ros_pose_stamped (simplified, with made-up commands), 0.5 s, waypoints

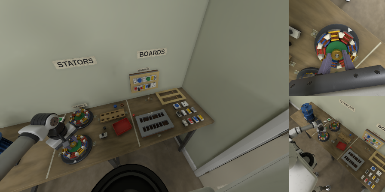R 591 278 70, 0 0 -100, -72 69 0, 31. Base. Camera 249 -26 645, 69 -23 -68, -32 -95 0
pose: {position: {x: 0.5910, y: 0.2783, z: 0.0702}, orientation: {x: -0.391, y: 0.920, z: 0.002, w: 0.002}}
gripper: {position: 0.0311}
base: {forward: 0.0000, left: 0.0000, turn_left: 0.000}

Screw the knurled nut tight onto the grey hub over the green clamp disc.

pose: {position: {x: 0.5911, y: 0.2783, z: 0.0703}, orientation: {x: -0.375, y: 0.927, z: 0.003, w: 0.000}}
gripper: {position: 0.0438}
